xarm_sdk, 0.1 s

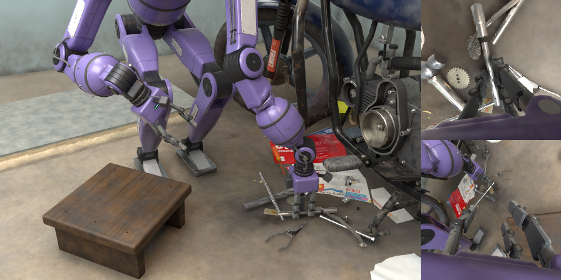R 393 -91 371, 9 67 -74, 26 -73 -63, 64. L 476 307 29, -2 10 -99, 96 -29 -5, 15. Camera 1525 -490 998, -81 35 -48, 39 92 0
right.set_servo_cartesian([393.0, -90.9, 371.0, -139.7, -13.8, 8.2])
right.set_gripper_position(425)
left.set_servo_cartesian([476.1, 306.6, 28.5, -176.9, -5.1, 72.9])
left.set_gripper_position(102)

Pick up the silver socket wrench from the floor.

right.set_servo_cartesian([392.9, -90.9, 371.0, -139.7, -13.8, 8.2])
left.set_servo_cartesian([475.7, 306.7, 40.5, -177.0, -5.1, 72.7])
left.set_gripper_position(1)
